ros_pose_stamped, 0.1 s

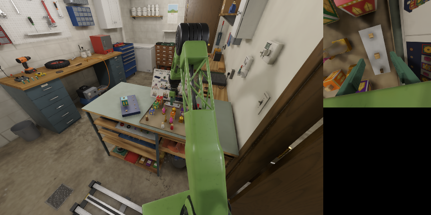R 877 -155 48, 0 0 -100, 81 -59 1, 67. Base. Head -14 38. Camera 23 173 691, 77 -20 -61, -25 -97 0
pose: {position: {x: 0.8768, y: -0.1552, z: 0.0483}, orientation: {x: 0.892, y: 0.453, z: 0.000, w: 0.003}}
gripper: {position: 0.0674}
base: {forward: 0.0000, left: 0.0000, turn_left: 0.000}
head: {pan: -0.250, tilt: 0.661}

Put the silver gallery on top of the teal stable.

pose: {position: {x: 0.8769, y: -0.1552, z: 0.0313}, orientation: {x: 0.892, y: 0.453, z: 0.000, w: 0.002}}
base: {forward: 0.0001, left: 0.0000, turn_left: 0.000}
head: {pan: -0.252, tilt: 0.660}
